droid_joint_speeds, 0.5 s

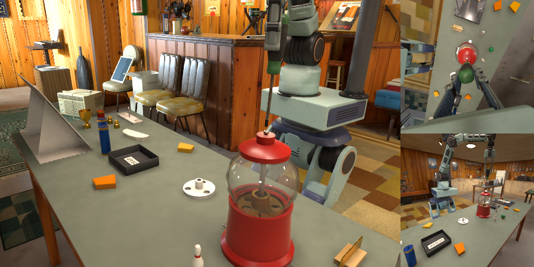R joints -15 22 27 72 -10 88 -88, 458 277 457, 1 0 -100, 79 62 0, 30. Torso joints 380. Base. Camera 864 665 486, -51 -78 -36, -84 55 0

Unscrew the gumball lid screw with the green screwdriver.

[-0.21, -0.04, -0.34, 0.01, 0.14, -0.01, 2.00, 1.00, 0.000, 0.000, 0.000, 0.000]
